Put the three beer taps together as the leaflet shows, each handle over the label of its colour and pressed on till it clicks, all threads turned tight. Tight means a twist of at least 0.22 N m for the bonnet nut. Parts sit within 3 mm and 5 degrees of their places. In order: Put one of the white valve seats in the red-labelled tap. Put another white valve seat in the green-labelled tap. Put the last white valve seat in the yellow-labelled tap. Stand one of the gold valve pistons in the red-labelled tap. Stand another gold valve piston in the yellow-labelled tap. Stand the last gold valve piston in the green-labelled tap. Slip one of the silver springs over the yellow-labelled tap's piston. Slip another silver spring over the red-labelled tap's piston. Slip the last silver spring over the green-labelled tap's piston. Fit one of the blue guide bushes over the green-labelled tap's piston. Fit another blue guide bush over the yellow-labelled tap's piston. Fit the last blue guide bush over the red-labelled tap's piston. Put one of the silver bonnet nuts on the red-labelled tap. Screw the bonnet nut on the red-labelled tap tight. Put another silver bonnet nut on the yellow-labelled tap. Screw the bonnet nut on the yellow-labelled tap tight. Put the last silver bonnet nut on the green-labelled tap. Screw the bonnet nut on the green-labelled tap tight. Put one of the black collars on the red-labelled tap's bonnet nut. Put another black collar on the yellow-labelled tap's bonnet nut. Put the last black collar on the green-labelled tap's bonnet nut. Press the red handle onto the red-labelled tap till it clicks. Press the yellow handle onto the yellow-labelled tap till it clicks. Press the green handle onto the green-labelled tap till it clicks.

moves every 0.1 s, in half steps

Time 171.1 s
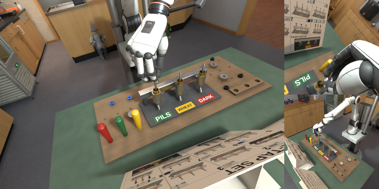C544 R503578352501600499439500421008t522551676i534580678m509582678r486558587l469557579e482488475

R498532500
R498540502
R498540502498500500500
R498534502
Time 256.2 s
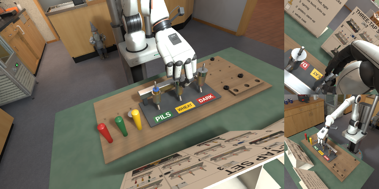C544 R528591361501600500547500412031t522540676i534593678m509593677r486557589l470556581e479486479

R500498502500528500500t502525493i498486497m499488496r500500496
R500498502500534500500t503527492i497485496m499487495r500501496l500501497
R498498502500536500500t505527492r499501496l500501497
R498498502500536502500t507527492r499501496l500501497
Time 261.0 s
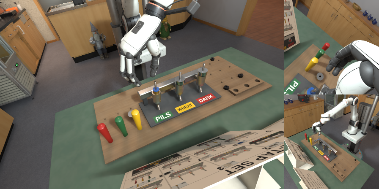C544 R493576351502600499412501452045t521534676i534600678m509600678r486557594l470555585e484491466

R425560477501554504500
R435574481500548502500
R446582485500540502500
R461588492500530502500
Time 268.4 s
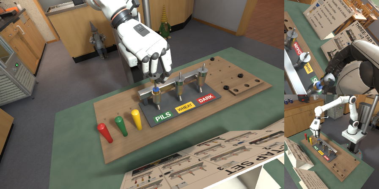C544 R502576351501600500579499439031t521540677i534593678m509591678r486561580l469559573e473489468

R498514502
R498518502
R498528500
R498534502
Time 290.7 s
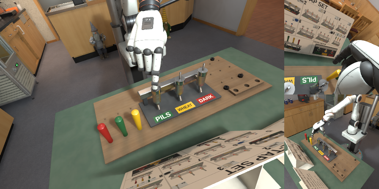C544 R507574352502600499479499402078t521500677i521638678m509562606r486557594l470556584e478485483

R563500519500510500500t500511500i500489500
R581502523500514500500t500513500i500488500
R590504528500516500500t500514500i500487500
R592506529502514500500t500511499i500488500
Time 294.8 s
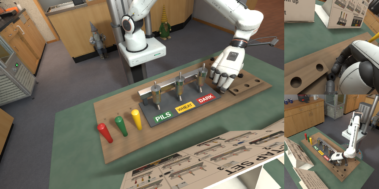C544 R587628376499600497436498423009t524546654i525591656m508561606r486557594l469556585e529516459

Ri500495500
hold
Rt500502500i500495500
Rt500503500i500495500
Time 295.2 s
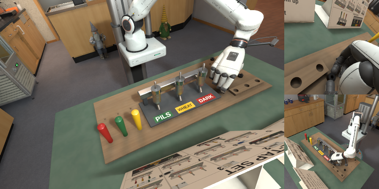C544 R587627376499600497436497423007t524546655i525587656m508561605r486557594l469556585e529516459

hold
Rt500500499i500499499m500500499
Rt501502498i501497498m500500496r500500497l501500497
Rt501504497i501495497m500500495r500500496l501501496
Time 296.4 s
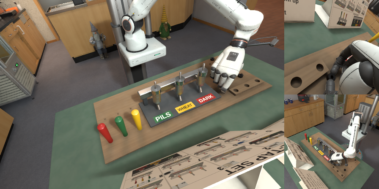C544 R587628376499600498436498423005t525547654i526585656m509562592r486558583l470558575e529516459

R498492500
R498486500
R498484500m500502499r500502499l500500499
R498484500
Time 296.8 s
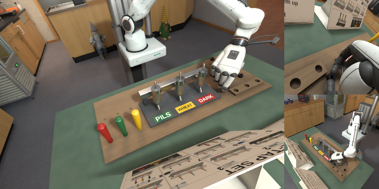C544 R587626376499600498436498423006t525547654i526585656m509563590r486559580l469559573e529516459

R498484500
R496480501
R496470501
R494458501
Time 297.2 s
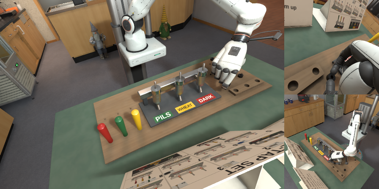C544 R586620376499600497436498423006t525547654i526585656m509564589r486560580l469559572e528514460

R494448501500498500500
R490440500
R485436499500496500500
R479436498
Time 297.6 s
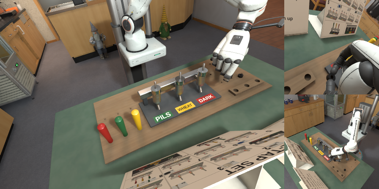C544 R584608376499600497438498422006t525547654i526585656m509564589r486560580l469559572e523509462

R475436499502496500500
R471438498502494500500
R465442497500494500500
R458446497500494500500
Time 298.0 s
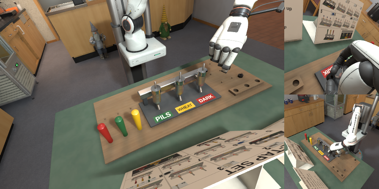C544 R578595375500600498441498419006t525547654i526585656m509564589r486560580l469559572e516502466

R454450496502492500500
R448454495502492500500
R444460496502492502500
R444462496500492502500
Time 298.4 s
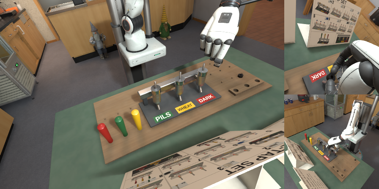C544 R568587374500600499446499416006t525547654i526585656m509564589r486560580l469559572e506495470

R441464494500490500500
R442468496502490500500
R442478496502492500500
R452492496500494500500
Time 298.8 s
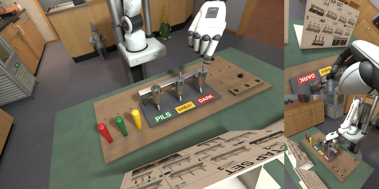C544 R556581373501600500452500412006t525547654i526585656m509564589r486560580l469559572e496490475

R471504498
R487510499
R496506501500500500500
hold
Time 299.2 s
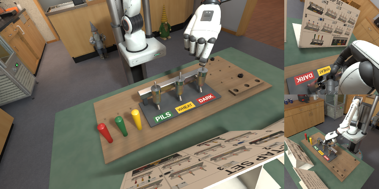C544 R553582372501600500453501412006t525547654i526585656m509564589r486560580l469559572e494489476

hold
hold
R498502500
R496508501498498500500
R496516501
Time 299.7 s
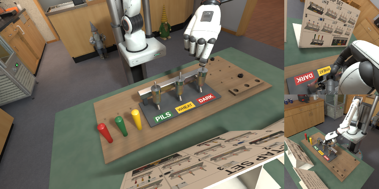C544 R552583372501600500454500411006t525547654i526585656m509564589r486560580l469559572e494489476

R497524503
R498534502
R498538500
R498528500
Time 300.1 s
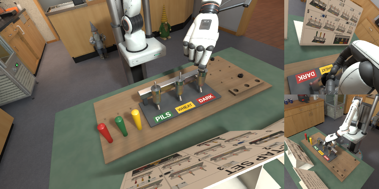C544 R553590372501600499454500411006t525547654i526585656m509564589r486560580l469559572e496490474

R496514501t500504499i500496499r500501499
R497504503t500501500i500499500r500501500
Rt500499500i500501500r500499500
Rt500499500r500499500
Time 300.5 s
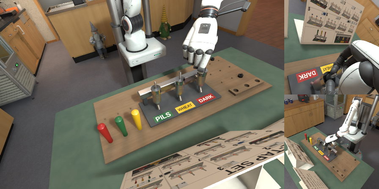C544 R552592372501600499454500411007t524547655i525585657m509564589r486561580l469559572e496490474

R498498500t500498500i500502500
Rt500498500i500503500
Rt500496500i499504500
Ri500503500
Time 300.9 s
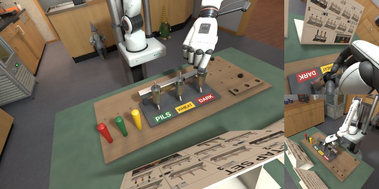C544 R552592372501600499454500411012t524544655i525589657m509564589r486560580l469559572e496490474

Rt500498500
hold
Rm500499502r500500501l500499501
Ri499501500m500499507r500497504l501498505
Rm500497511r500498508
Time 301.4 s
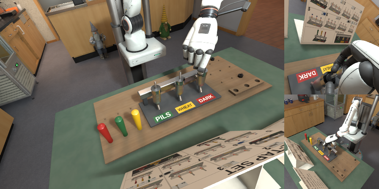C544 R552592372501600499454500411014t524542655i525591657m509563594r486558582l469557575e496490474

Rm500498511l501498508
Rm500500508r500500504l500499505
R498496502t500498500i500502500m500500503r500500503l500500504
R498488502m500500503r500500503l501500502
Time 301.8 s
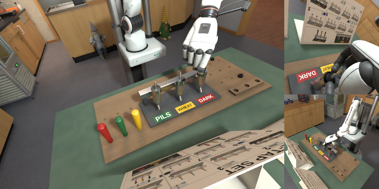C544 R552592372501600499454500411014t524541655i524592657m509562603r486557588l469556581e496490474

R498474500t500498500l501500502
R498456500r500500503l501500502
R499442506502498500500r500500503l500499502
R515448530502490500500
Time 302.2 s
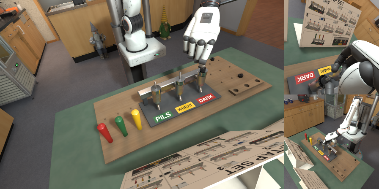C544 R553582373501600500455500411017t524539654i524594657m509561605r486557593l470556584e494489476

R531466557500480500500
R540498573500476500500
R543524577500474500500
R541544575500474500500
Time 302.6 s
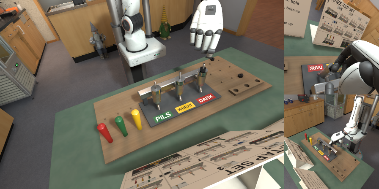C544 R562584389500600499472499404017t524539655i524594657m509561605r486557593l469555585e490487484

R540548573502474500500
R540548571502474498500
R540548573502474498500
R540548573502476498500
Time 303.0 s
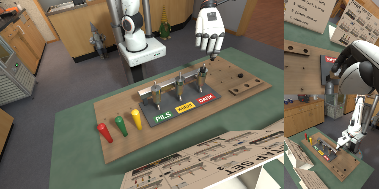C544 R571594404500600499491499400017t524539655i524594657m509561605r486557593l469555585e490486487

R540548573502476498500
R540548573502474500500
R540548573502474500500
R540548571502476498500
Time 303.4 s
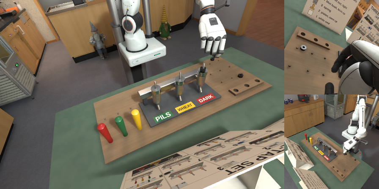C544 R581605420500600499510499401017t524539655i524594657m509561605r486557593l469555585e492486489

R540548571503476497500
R540548571503476497500
R537544566502476498500
R530536555502480500500
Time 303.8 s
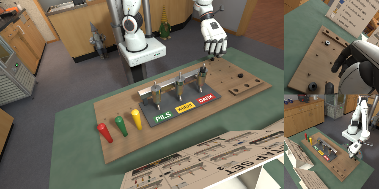C544 R590615435501600499528499404017t524539655i524594657m509561605r486557593l469555585e497488490

R523528542502486500500
R516518527502490498500
R508510517502494498500
R502504508
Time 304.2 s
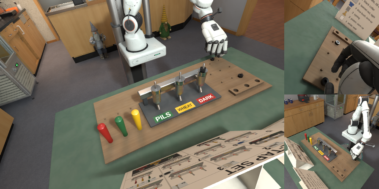C544 R593619441501600500534499406017t524539655i524594657m509561605r486557593l469555585e500488491

hold
hold
hold
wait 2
R497498497
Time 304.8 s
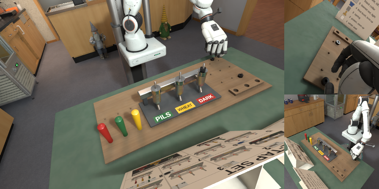C544 R593619441501600500534500406017t524539655i524594657m509561605r486557593l469555585e500488491

hold
hold
hold
R498508500
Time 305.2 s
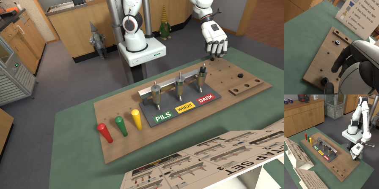C544 R593619440501600500534500406017t524539655i524594657m509561605r486557593l469555585e500488491

R498518502
R498532502498498498500
R498538502495498497500
R496532501
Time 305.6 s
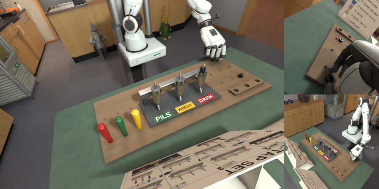C544 R593627441502600498535498406017t524539655i524594657m509561605r486557593l469555585e504490490

R498516500
hold
hold
Ri499501500
Rt500503500i500497500
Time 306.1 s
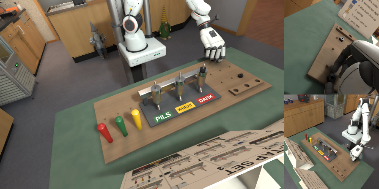C544 R593628440502600498534497406017t524539654i524594656m509561605r486557593l469555585e506490489

Rt500505500i500495500
hold
Rt500503500i500495500
Ri500495500m500501501
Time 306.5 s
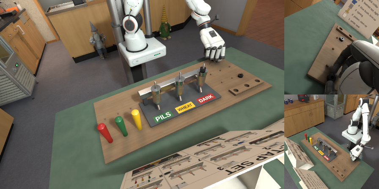C544 R593628440502600498535497406009t524544655i525588656m509561605r486557593l469555585e506490489

Rt500502500
Rt500502500i500496500
Rt500499500i500499500
Rt500501499i500498499m500500498r499500499l501501498
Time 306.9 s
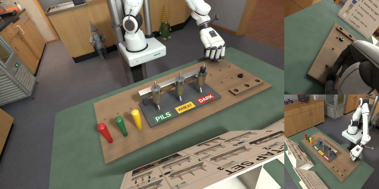C544 R593628441502600498535497406008t524545655i525586656m509562605r486557593l469555585e506490489

R498502500t501504498i501496498m500499495r500500496l501501496
Rt501505498
Rt501506498i501495498m500500495r500500496l501501496
Rm500500495r500500496l501501496
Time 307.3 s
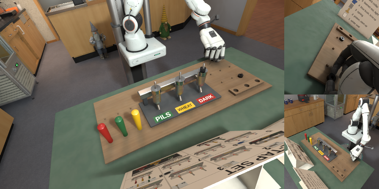C544 R593628441502600498535497406006t524546654i526585655m509561599r486557588l470557580e506491489

Rr500500496
Rm500500496r500501496l500501497
R498498498m500500496r499501496l500501497
R498494498
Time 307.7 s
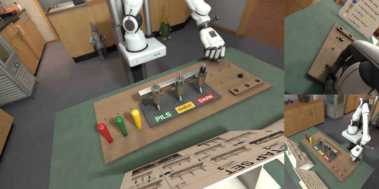C544 R593628440502600498535497406006t524546654i526585655m509561594r486558583l470558576e506491489

R498488500i501495499m500501496r499501496l500501497
R498484500
R498484500
R498486498t501505499m500502498r500502499l500501499
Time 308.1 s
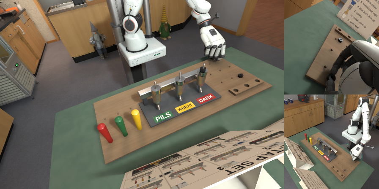C544 R593625441502600498535497406006t524546654i526585656m509562591r486559580l469559573e504490490

R497484497
R492476493
R487468488
R478464476
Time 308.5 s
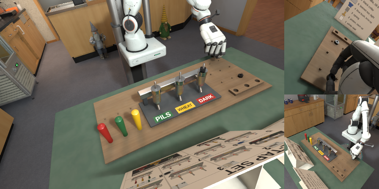C544 R591619438502600498535497406007t524546654i526585656m509564589r486560580l469560573e500488490

R470462468
R465464461
R462466457
R462468455
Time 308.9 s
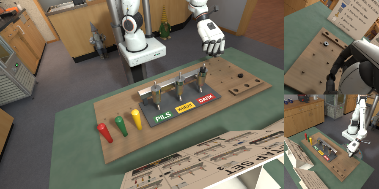C544 R584612429503600498535497406007t524546654i526585656m509564589r486560580l469560573e491486491

R462468455
R462468455
R459468454
R459468454
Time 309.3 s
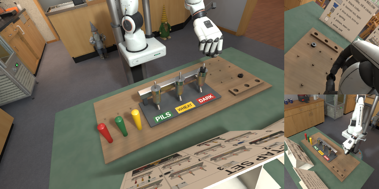C544 R576605419503600498535498406007t524546654i526585656m509564589r486560580l469560573e484485492

R459468454500502502500
R460468456
R462468455
R462470455
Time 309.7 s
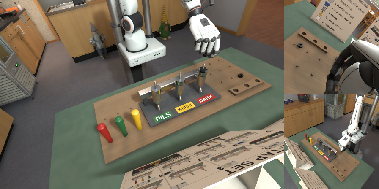C544 R567599409502600499534498406007t524546654i526585656m509564589r486560580l469560573e479484494

R461468453
R459468454
R460468456
R460468456
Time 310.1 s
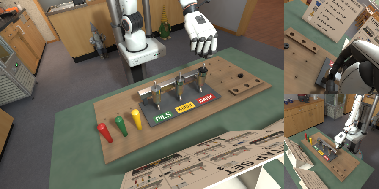C544 R560593401502600499534498406007t524546654i526585656m509564589r486560580l469560573e476484495

R462468455
R461468453
R460470456
R459468454
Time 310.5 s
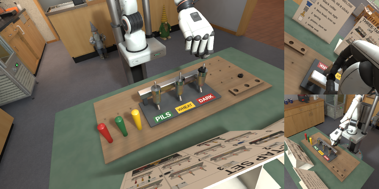C544 R551585389502600499534498406007t524546654i526585656m509564589r486560580l469560573e475484496

R460470456500500502500
R460470456
R460470456
R459470454
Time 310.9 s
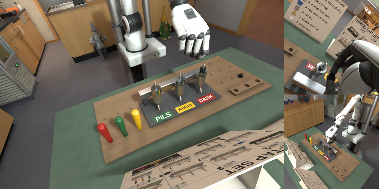C544 R542579379501600499535499406007t524546654i526585656m509564589r486560580l469560573e476484494

R459472454
R459476452
R457480452
R457490452
